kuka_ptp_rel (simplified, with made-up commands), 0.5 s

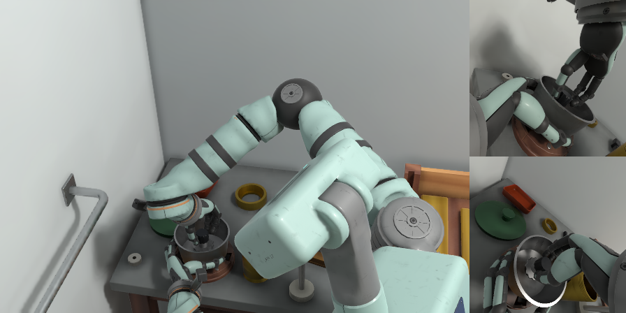R joints 119 58 -112 100 -127 117 -63, 533 -261 76, 0 1 -100, -9 -100 -1, 30, tips 13 18 104, 18 61 105, 4 61 105. L joints 62 7 -57 77 2 -20 135, 531 -246 46, -8 -98 -17, -100 8 0, 81, tips 13 13 101, 18 -98 99, 3 -96 102. Torso joints 145. Base. Camera -81 553 1072, 42 -66 -62, -86 -50 -5

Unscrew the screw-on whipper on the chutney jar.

R: PTP_REL {A1 -8.89, A2 -3.05, A3 7.89, A4 -24.64, A5 17.10, A6 15.49, A7 27.81}
R: GRIP(29.9)
L: PTP_REL {A1 -0.03, A2 0.00, A3 0.00, A4 0.08, A5 -0.01, A6 -0.07, A7 0.00}
L: GRIP(80.5)
